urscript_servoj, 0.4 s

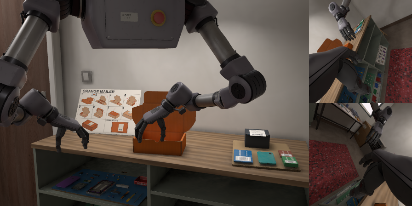R joints -40 20 119 -123 62 89, 186 -134 153, 18 5 -98, 14 99 8, 80, tips 15 -1 124, 25 94 126, 5 95 125, -15 95 122, -38 94 107. L joints -34 28 113 -113 65 84, 209 176 152, 17 -7 -98, -1 100 -8, 80, tips 14 0 124, 25 -94 126, 5 -94 125, -15 -94 122, -37 -91 108. Torso joints 698. Base. Camera -905 304 498, 91 -38 -17, -39 -92 -1
servoj([-0.6903, 0.3412, 2.0746, -2.1421, 1.0748, 1.5605]) # right
rq_move(42) # right
set_thumb([0.015, -0.001, 0.124]) # right
set_index([0.025, 0.094, 0.126]) # right
set_middle([0.005, 0.095, 0.125]) # right
set_ring([-0.015, 0.095, 0.122]) # right
set_little([-0.038, 0.094, 0.107]) # right
servoj([-0.5886, 0.4949, 1.9762, -1.9711, 1.1330, 1.4685]) # left
rq_move(43) # left
set_thumb([0.014, 0.000, 0.124]) # left
set_index([0.025, -0.094, 0.126]) # left
set_middle([0.005, -0.094, 0.125]) # left
set_ring([-0.015, -0.094, 0.122]) # left
set_little([-0.037, -0.091, 0.108]) # left
set_torso([0.698])
set_base([0.000, 0.000, 0.0000])

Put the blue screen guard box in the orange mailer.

servoj([-0.7115, 0.3432, 2.0610, -2.0730, 1.0161, 1.5898]) # right
rq_move(27) # right
set_thumb([0.015, -0.005, 0.125]) # right
set_index([0.025, 0.098, 0.126]) # right
set_middle([0.005, 0.099, 0.125]) # right
set_ring([-0.015, 0.099, 0.122]) # right
set_little([-0.039, 0.097, 0.106]) # right
set_thumb([0.015, 0.000, 0.124]) # left
set_little([-0.038, -0.093, 0.107]) # left
set_base([0.000, 0.000, 0.0002])
